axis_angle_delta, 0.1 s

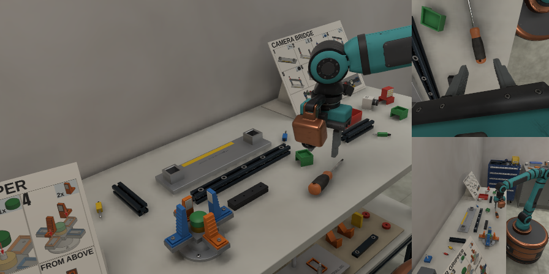R 410 268 125, 0 0 -100, -96 -29 0, 50. Camera -116 944 620, 75 -47 -47, -57 -81 -9

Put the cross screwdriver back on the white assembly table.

done
